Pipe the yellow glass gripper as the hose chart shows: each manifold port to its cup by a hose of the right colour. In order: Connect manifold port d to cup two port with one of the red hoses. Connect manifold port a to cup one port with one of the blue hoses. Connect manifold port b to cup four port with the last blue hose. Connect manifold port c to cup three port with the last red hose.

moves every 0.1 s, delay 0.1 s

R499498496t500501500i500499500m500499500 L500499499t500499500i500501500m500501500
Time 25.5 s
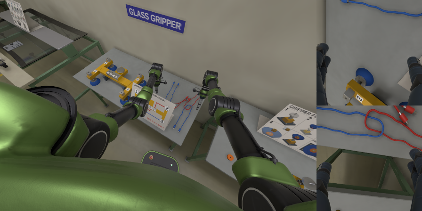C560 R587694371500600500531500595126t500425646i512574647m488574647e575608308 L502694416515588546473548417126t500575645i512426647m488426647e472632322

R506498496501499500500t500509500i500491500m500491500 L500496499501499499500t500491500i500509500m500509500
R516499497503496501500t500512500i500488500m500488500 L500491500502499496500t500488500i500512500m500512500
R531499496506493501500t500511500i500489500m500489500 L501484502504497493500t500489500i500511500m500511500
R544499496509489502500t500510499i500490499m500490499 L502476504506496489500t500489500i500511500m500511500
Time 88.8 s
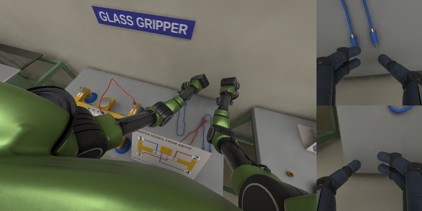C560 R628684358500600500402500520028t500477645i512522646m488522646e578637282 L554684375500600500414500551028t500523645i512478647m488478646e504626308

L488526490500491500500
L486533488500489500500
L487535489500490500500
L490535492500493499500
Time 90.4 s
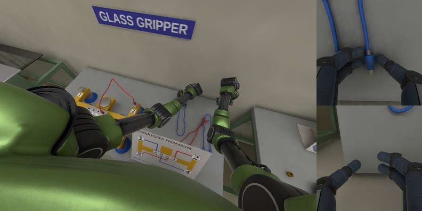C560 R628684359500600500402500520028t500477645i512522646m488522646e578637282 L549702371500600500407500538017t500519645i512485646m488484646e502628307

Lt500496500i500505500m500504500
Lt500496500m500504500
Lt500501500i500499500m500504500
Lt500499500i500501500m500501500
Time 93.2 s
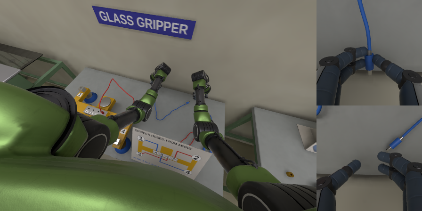C560 R578682370500600500402500519028t500477645i512522646m488522646e557635287 L495688403502600499408502538007t500513644i512489646m488488646e476636316

R456497501 L497498495
R467498500
R479499500 L499499497
hold
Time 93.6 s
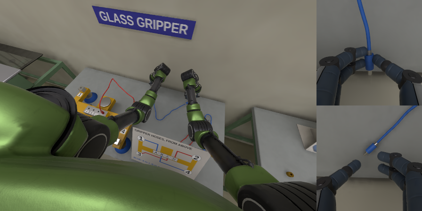C560 R564681371501600500402501520028t500477645i512522646m488522646e552634288 L494687402500600500408500538007t500513644i512489646m488488646e475637316

R496499499
hold
hold
hold
hold
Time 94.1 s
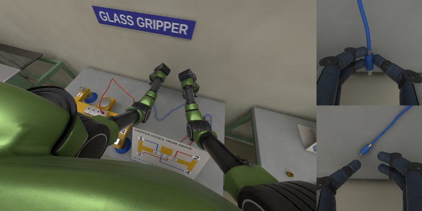C560 R562681371500600500402500520028t500477645i512522646m488522646e552634288 L494687402500600500408500538007t500513644i512489646m488488646e475637315

R501499499 L500499498
R502500498 L501499498
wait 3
R500499499
hold
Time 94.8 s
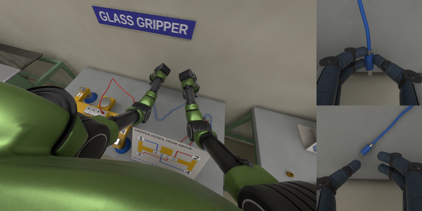C560 R563681371500600500402500520028t500477645i512522646m488522646e552635288 L494687402500600500408500538007t500513644i512489646m488488646e475637315

hold
R500503499500505500500
R500508499500510500500
R501514499500516500500
R501518499500521500500
R502521499500524500500
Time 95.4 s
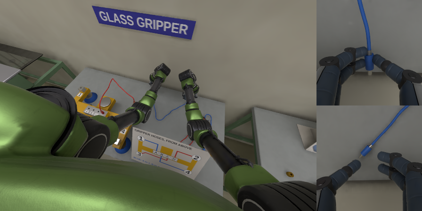C560 R563684371500600500405500530028t500477645i512522646m488522646e552633290 L494687402500600500408500538007t500513644i512489646m488488646e475637315

R501522498500526500500
R502522499500526500500
R501523498500526500500
R501524499500522500500
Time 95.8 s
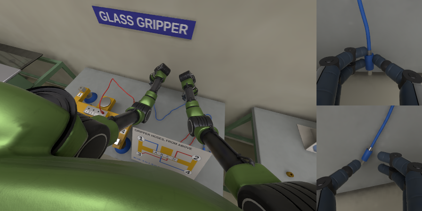C560 R563691371500600500416500554028t500477645i512522646m488522646e553628295 L494687402500600500408500538007t500513644i512489646m488488646e475637315

R500526498500518500500
R500525498500511500500
R500523498
R501516498
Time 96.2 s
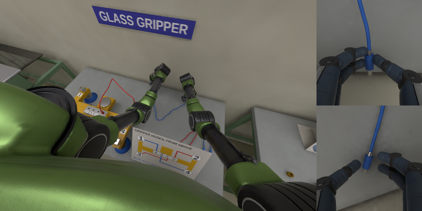C560 R563699371501600500427501569028t500477645i512522646m488522646e554624299 L494687401500600500408500538007t500513644i512489646m488488646e475637315

hold
hold
Rt500504500i500497500m500497500
Ri500496500m500496500 L500499499
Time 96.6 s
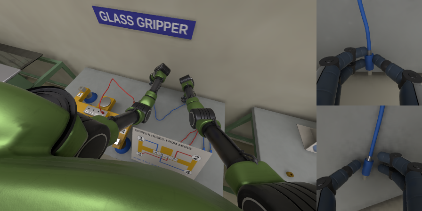C560 R563702371500600500428501570027t500477645i512522646m488521646e554622301 L494687402500600500408500538007t500513644i512489646m488488646e475637315

Rt500504500
Rt500504500i500496500m500496500
Rt500504500i500496500m500496500
Rt500504500i500496500m500496500
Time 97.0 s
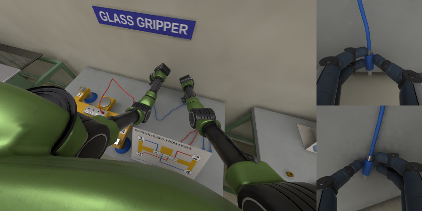C560 R563702372501600500428501570019t500481645i512518646m488517646e554622301 L494687402500600500408500538007t500513644i512489646m488488646e475637315

Rt500504500i500496500m500496500
Rt500504500i500496500m500496500
Rt500504500i500501500m500496500
Rt500499500i500501500m500496500
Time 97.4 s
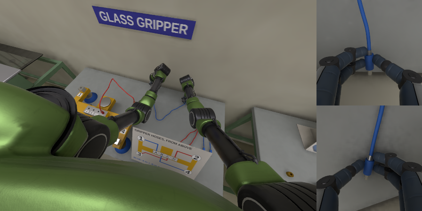C560 R563702372501600500428501570013t500484645i512515646m488513646e554622301 L494687402500600500408500538007t500513644i512489646m488488646e475637315

Rt500501500i500499500m500500499
Rt500512495i500490497m500492497
Rt500524488i500481492m500484492
Rt500531482i500476489m500477489
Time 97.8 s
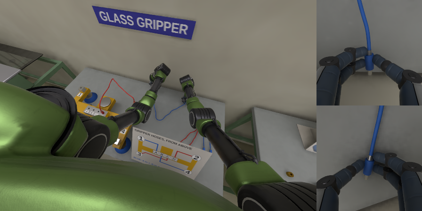C560 R563702372500600500428501570010t500486645i512514646m488512646e554622301 L494687402500600500408500538007t500513644i512489646m488488646e475637315

Rt500528483m500477488
Ri500477489
hold
hold
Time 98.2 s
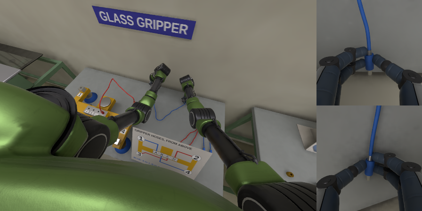C560 R563702372500600500428500570008t500488643i512513646m488512646e554622300 L494687402500600500408500538007t500513644i512489646m488488646e475637315

R500499497 L500498499
R500496497e500492503 L500495499e501493502
R500490497e500486503 L500489499e501487502
R500482498e500477504 L500481499e501480502
R500474498e500473503 L500474499e501474503
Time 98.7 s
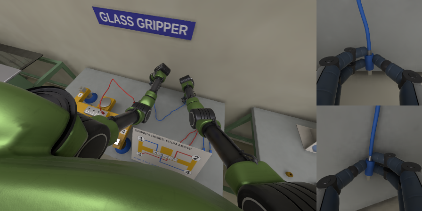C560 R563703371500600500428501570008t500488643i512513646m488512646e554623300 L494687401500600500408500538007t500513644i512489646m488488646e475637315

R500467498e500471501 L500468498e501471503
R500464498e501470501 L500465498e501469503
R500464498e501469501 L500465499e501468503
R500467498e501468502 L500467499e501468503
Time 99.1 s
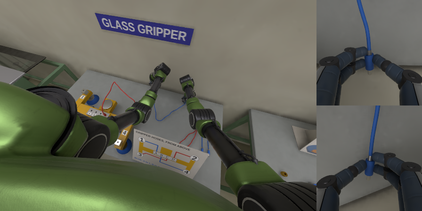C560 R563701371500600500428501569008t500488643i512513646m488512646e554623300 L494686401500600500408500538007t500513643i512489646m488488646e475637315

R500468498e501467503 L500468499e501468503
R501469498e501467503 L500469499e501468503
R501468498e501467503 L500468499e501468503
R501470498e501466503 L500470499e501468503
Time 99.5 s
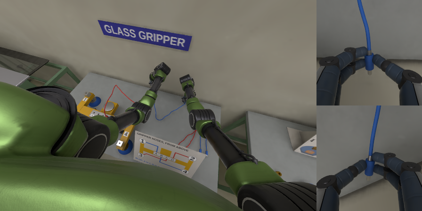C560 R563701371500600500428501569008t500488643i512513646m488512646e554623299 L494686401500600500408500538007t500513643i512489646m488488646e475637315

R500470498e500466504 L500470498e501468503
R500470498e500466504 L500470498e501468502
R500469498e500466504 L500469498e501468502
R500468498e500466503 L500468499e501468503
